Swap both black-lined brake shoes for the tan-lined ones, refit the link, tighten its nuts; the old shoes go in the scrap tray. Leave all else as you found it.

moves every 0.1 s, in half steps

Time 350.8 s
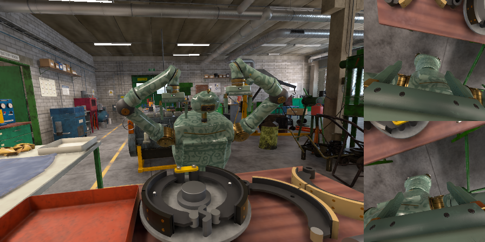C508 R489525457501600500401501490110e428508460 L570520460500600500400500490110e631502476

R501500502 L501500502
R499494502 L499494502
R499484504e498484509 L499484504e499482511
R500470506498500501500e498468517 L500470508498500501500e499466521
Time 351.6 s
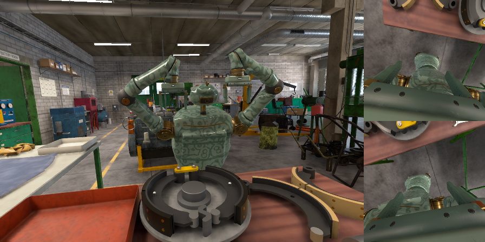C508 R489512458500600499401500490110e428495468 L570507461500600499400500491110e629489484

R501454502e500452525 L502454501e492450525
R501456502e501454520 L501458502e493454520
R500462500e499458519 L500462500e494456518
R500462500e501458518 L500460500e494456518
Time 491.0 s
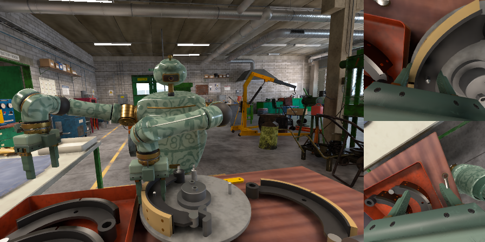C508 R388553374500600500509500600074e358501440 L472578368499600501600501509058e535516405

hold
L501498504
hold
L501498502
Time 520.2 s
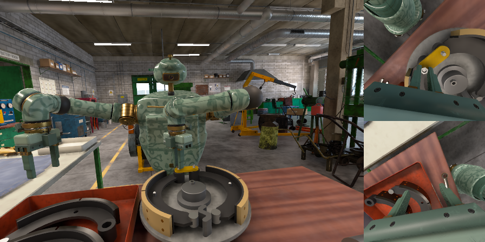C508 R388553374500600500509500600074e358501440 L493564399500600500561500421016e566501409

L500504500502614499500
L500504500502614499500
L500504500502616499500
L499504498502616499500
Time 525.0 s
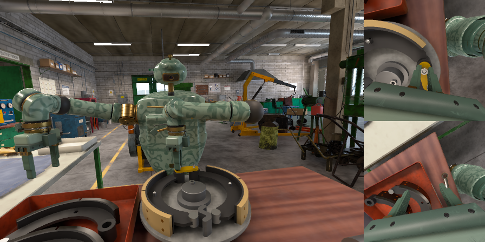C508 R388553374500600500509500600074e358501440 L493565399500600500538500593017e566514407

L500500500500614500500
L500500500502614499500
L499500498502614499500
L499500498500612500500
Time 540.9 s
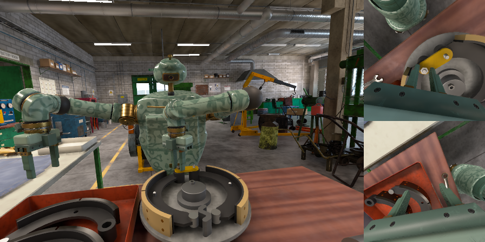C508 R388553374500600500509500600074e358501440 L493566399500600500584500446026e565502408

L501500502500386500500
L501500502500388500500
L500500500499388498500
L501500502499386498500
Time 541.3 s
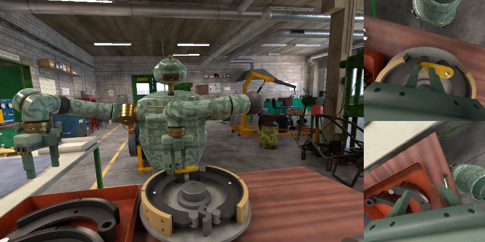C508 R388553374500600500509500600074e358501440 L493566398500600501596500527026e566507408

L501500502499386498500
L500500500498386499500
L500500500498388501500
L501500502500388500500
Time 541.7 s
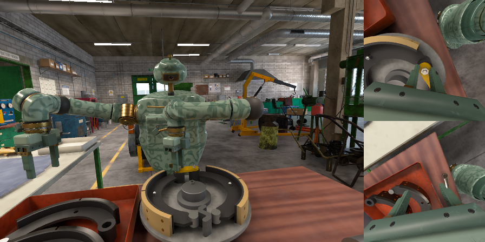C508 R388553374500600500509500600074e358501440 L493566398499600500545500589026e566512407

L501500502500390500500
L501500502499410498500
L501500502499436498474
L501500502500466500500
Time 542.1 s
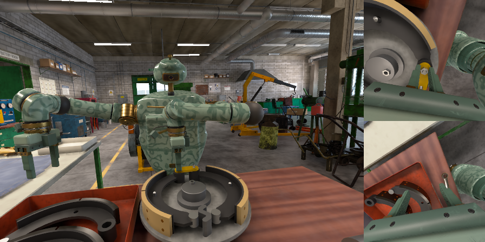C508 R388553374500600500509500600074e358501440 L493566399500600501488499599018e566517407

L501500502500488500500
hold
L500500500500500500500
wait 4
L500500500500546500500
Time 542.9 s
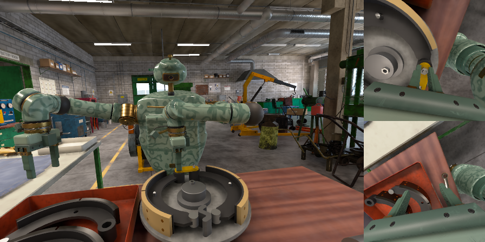C508 R388553374500600500509500600074e358501440 L493566399500600501485499599018e566517407

L500500500500594500500
L500500500500612500500
L500500500500608500500
L500500500502584499500
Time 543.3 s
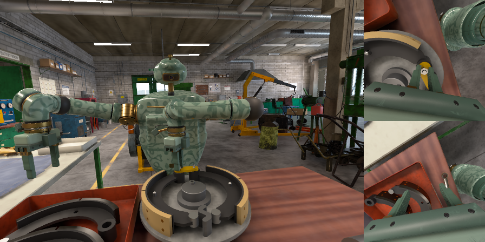C508 R388553374500600500509500600074e358501440 L493566399500600500555500584018e566512407

L500500500502556499500
L500500500500540500500
L500500500500538500500
L500500500500538500500
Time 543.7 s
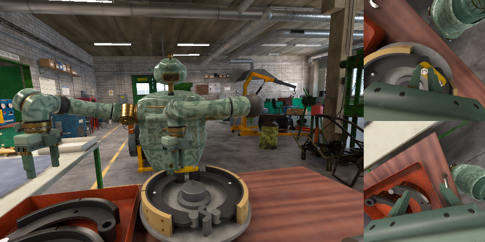C508 R388553374500600500509500600074e358501440 L493566399500600500581500559018e566509407

L500500500502542499500
L499500498502568499500
L499500498500596500500
L499500498500610500500
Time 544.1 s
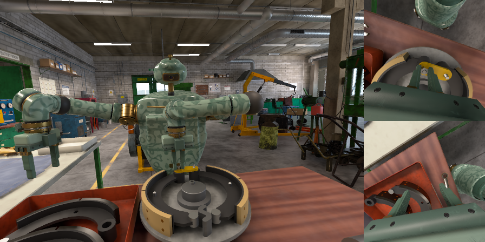C508 R388553374500600500509500600074e358501440 L493566399500600500599500513018e566506408

L499500498500612500500
L499500498500614500500
L499500498500610500500
L500500500500584500500
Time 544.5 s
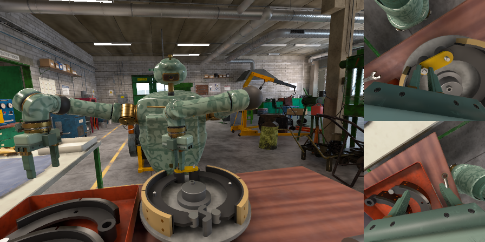C508 R388553374500600500509500600074e358501440 L493566399500600500577500436018e565502408

L500500500500554500500
L500500500502540499500
L500500500502538499500
L500500500500538500500
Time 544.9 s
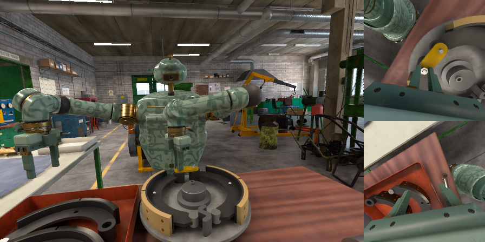C508 R388553374500600500509500600074e358501440 L493566399500600500550500414018e565500409

L500500500501542502500
L499500498502568501500
L499500498502592499500
L499500498500580500500
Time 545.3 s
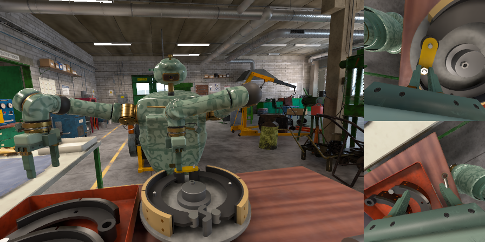C508 R388553374500600500509500600074e358501440 L493566399500600500504500400018e565498409

L499500498500554500500
L500500500500540500500
L500500500500538500500
L499500498500538500500
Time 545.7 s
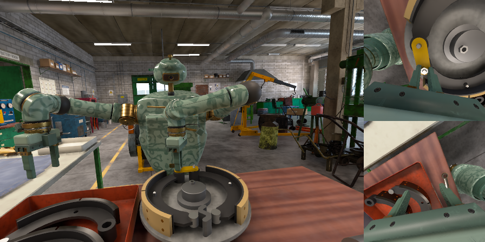C508 R388553374500600500509500600074e358501440 L493566399499600500469500405018e565497410

L499500498502542499500
L499500498502568499500
L499500498500592500500
L499500498500580500500
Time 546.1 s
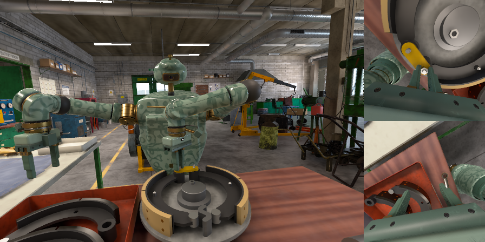C508 R388553374500600500509500600074e358501440 L493566399499600500428500430018e564495410

L499500498500554500500
L499500498500540500500
L499500498500538500500
L500500500500538500500
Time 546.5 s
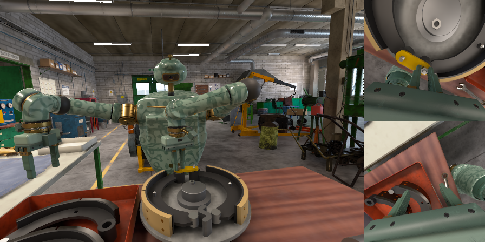C508 R388553374500600500509500600074e358501440 L493566399499600500409499459017e564494410

L500500500500542500500
L500500500500568500500
L500500500500592500500
L500500500500586500500
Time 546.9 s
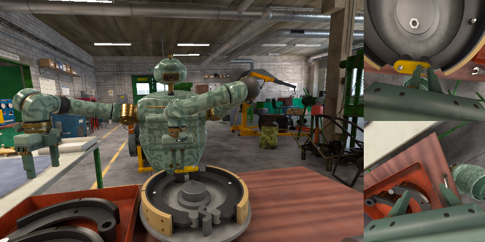C508 R388553374500600500509500600074e358501440 L493566399499600500400499507017e564493411

L500500500500564500510
L500500500500534500508
L500500500500506500500
L500500500499456498500
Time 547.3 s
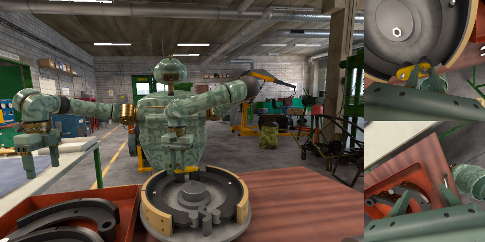C508 R388553374500600500509500600074e358501440 L493566398499600500406499535026e564492411

L501500502499410498500
L499500502500390500500
L500500500500388500500
L500500500500386500500
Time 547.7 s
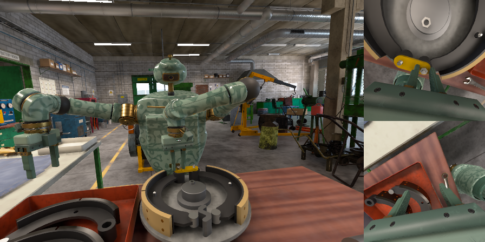C508 R388553374500600500509500600074e358501440 L493566398500600501407500464025e564494410

L501500502498386501500
L501502502498386501500
L501502502500386500500
L502500499500386500500
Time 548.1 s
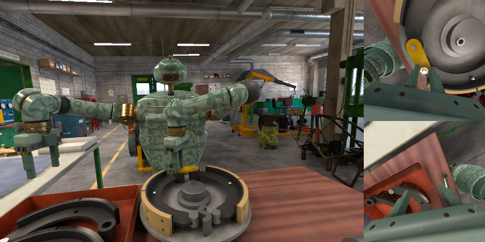C508 R388553374500600500509500600074e358501440 L493566399499600501465500406025e564497410

L502502499499386498500
L501502502499386498500
L501502502499388498500
L502502501500388500500
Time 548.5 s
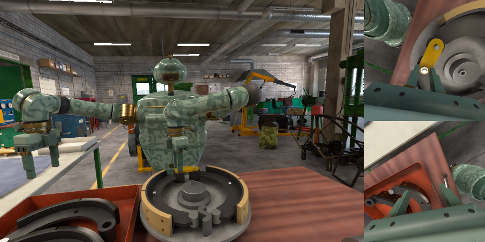C508 R388553374500600500509500600074e358501440 L493566399500600500546501411025e565500409

L502502501500386500500e503526495
L502502501499386498500
L501502502499386498500
L501502502499386498500
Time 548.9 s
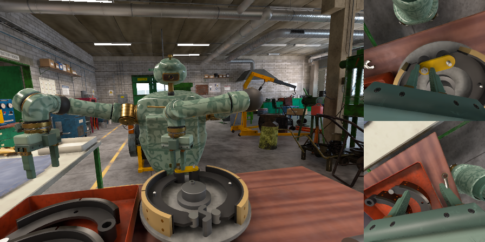C508 R388553374500600500509500600074e358501440 L493566399499600500597501475026e566504408

L500502500500386500500
L502502499500386500500
L502502499499386498500
L502502499499386498500
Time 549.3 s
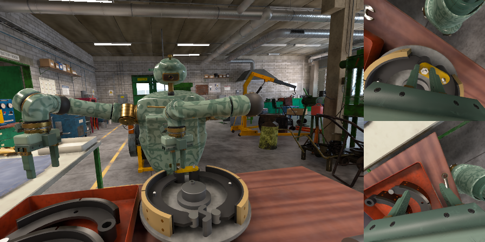C508 R388553374500600500509500600074e358501440 L493566399499600501583500555026e566509407

L500502500499388498500
L502502499499388498500
L502502501499390498500
L502502501499410498500
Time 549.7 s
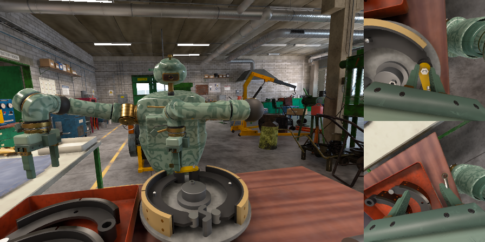C508 R388553374500600500509500600074e358501440 L493566399500600501516499599025e566514407

L501502502500436500475
L500502500500464500500
hold
hold
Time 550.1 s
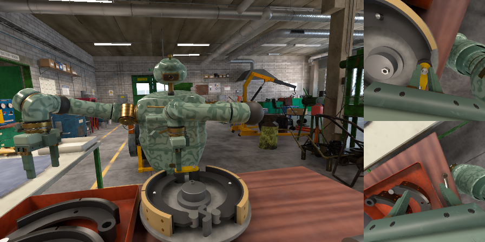C508 R388553374500600500509500600074e358501440 L493566399499600501485499599018e566516407

hold
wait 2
L502502501500548500500
L502502499500594500500
L502502499500612500500
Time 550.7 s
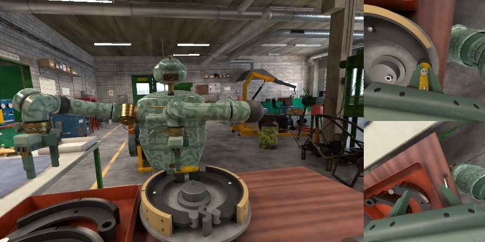C508 R388553374500600500509500600074e358501440 L493566399499600500517500599018e566514407

L502502499500616500500
L502502499500616500500
L501502498500616500500
L501502498500616500500
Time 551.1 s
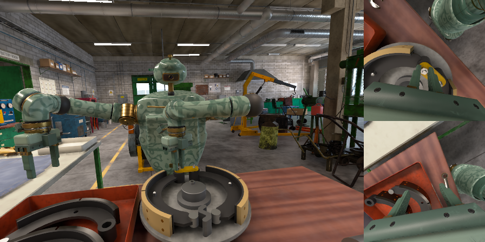C508 R388553374500600500509500600074e358501440 L493566399499600500584500554018e566508407

L501502498500616500500
L499502498500618500500
L499502498500618500500
L499502498500616500500
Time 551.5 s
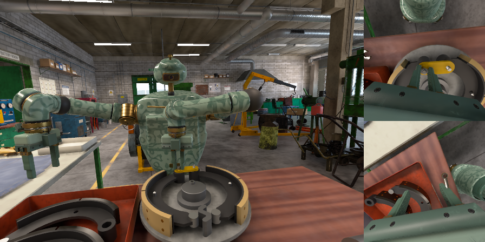C508 R388553374500600500509500600074e358501440 L493566399499600500596501473018e566504408

L499502498502610499500
L499502498502586499500
L499502498500558500500
L499502498500544500500
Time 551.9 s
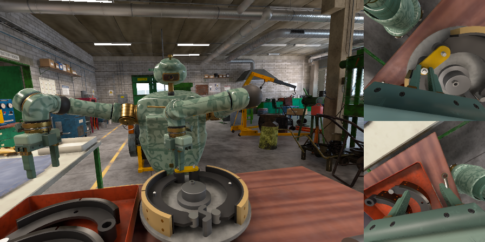C508 R388553374500600500509500600074e358501440 L494566399500600501563501423018e565501409

L498502499500542500500
L498502499500542500500
L500500500500488500500
hold
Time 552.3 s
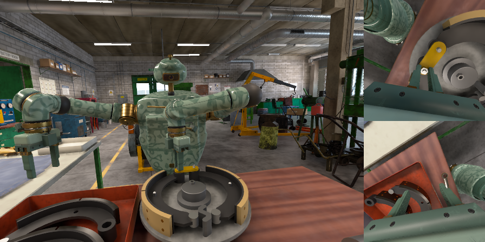C508 R388553374500600500509500600074e358501440 L494566399500600501552501415018e565500409

hold
hold
hold
L500500500500500500510
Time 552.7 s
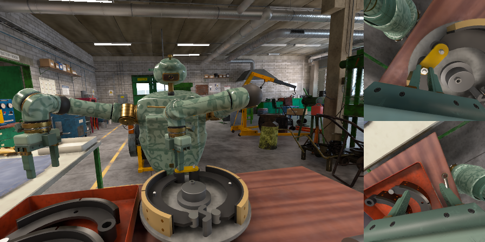C508 R388553374500600500509500600074e358501440 L494566399500600501557501418019e565500409

L500500500500500500508
hold
hold
L501494502
L501482502
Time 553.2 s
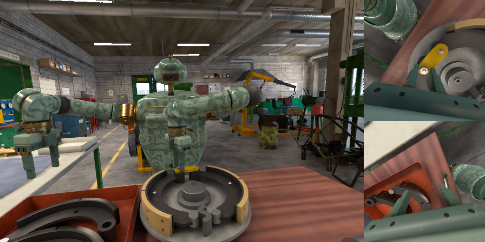C508 R388553374500600500509500600074e358501440 L494565399500600501557501418026e565500409

L501468496500492500500
L507460486500474500500
L514466474500452500500
L522482459500428500500
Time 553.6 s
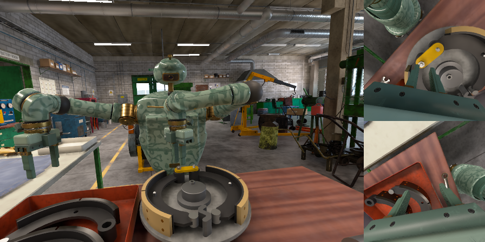C508 R388553374500600500509500600074e358501440 L495558396500600501571501430026e566497410

L526494450498414501500
L526500450498410499500
L526500450499410498500
L526500450499410498500
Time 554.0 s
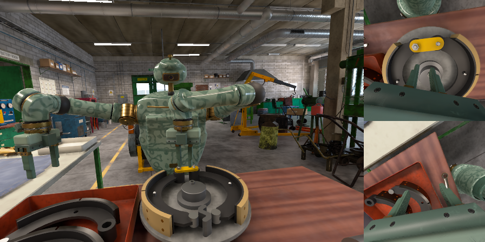C508 R388553374500600500509500600074e358501440 L500558384500600501599500488026e569499410

L524504452498416499500
L521512461498430499500
L514522476498452501500
L506528490500478500500
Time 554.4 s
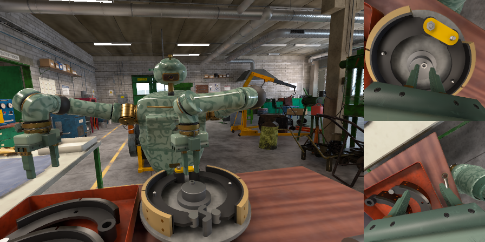C508 R388553374500600500509500600074e358501440 L504561376500600500592500538026e569502409

L501524498
hold
hold
hold
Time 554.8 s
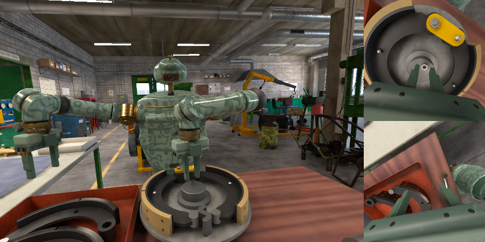C508 R388553374500600500509500600074e358501440 L504564375500600500591500540026e569504409

L501500502498494501500
L501502502498486501500
L501506502500474500500
L498508501500464500500
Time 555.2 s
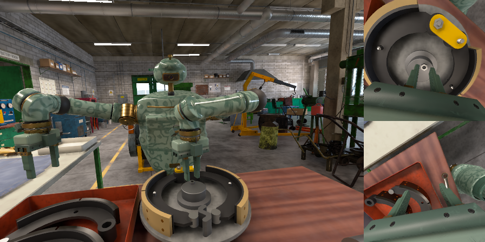C508 R388553374500600500509500600074e358501440 L504564376500600500587500550026e569505409

L498510501498464501500
L501512502498470501500
L501512502500482500500
L501512502
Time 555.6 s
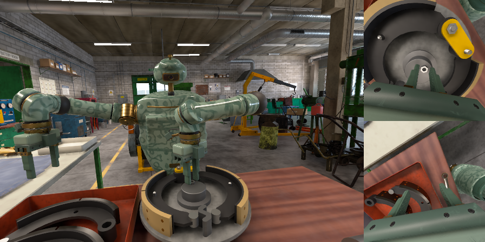C508 R388553374500600500509500600074e358501440 L504567376500600500574501567026e570507409

L501510502
L501504502500500500474
hold
hold
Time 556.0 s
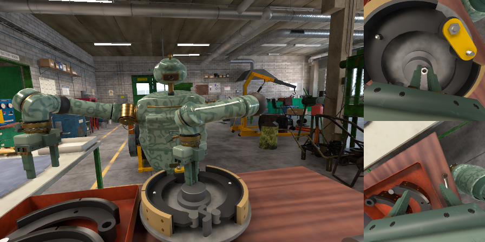C508 R388553374500600500509500600074e358501440 L504568376500600500574500568016e570508409

hold
L500498500
L500486500
L499472504498498501500
L500456515498486501500
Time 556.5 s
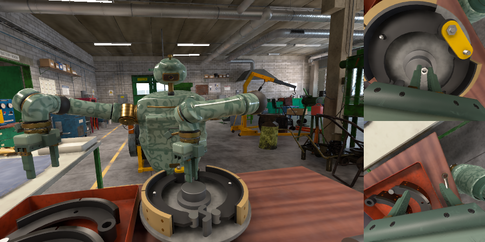C508 R388553374500600500509500600074e358501440 L504565376500600499572501569016e570507409

L504450530500470500500
L508466554502444501500
L509486574502422501500
L509496580502414499500
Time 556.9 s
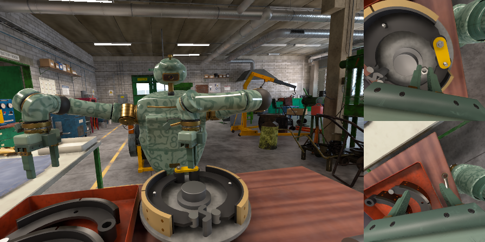C508 R388553374500600500509500600074e358501440 L506559388499600499535501594016e575505411

L508498577502418499500
L509500564502432499500
L507504550502448499500
L504512530500470500500
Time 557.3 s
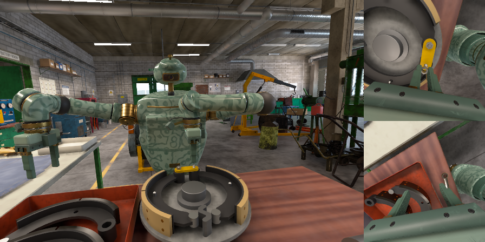C508 R388553374500600500509500600074e358501440 L508559400500600500490500600016e580508413

L501516512500488500500
hold
L500504500
hold
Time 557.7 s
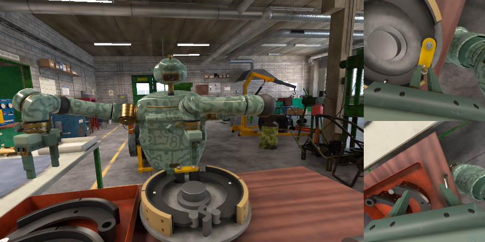C508 R388553374500600500509500600074e358501440 L508561401500600500488500599016e580510412

hold
hold
L500502500
L498508501
L498510501
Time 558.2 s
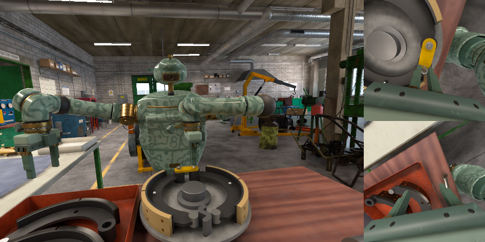C508 R388553374500600500509500600074e358501440 L508562401500600500488500599016e580511412

L500510500
L501510502
L501512502502506499500
L501514502502546499500
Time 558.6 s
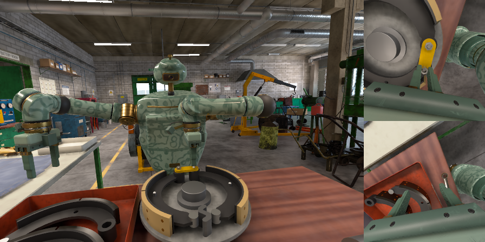C508 R388553374500600500509500600074e358501440 L507563401500600500493500600016e580511412

L502514501502588499500
L502514501501610502500
L502514499501614502500
L502514499500616500500
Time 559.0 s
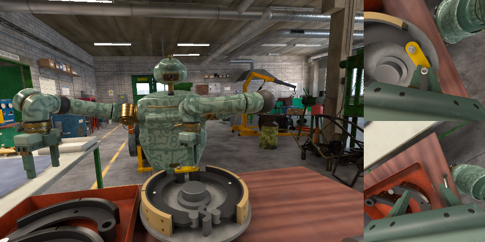C508 R388553374500600500509500600074e358501440 L507563401499600500566501575016e580507413

L502514499502616499500
L502514499502616499500
L502514501502616499500
L502514501501616502500
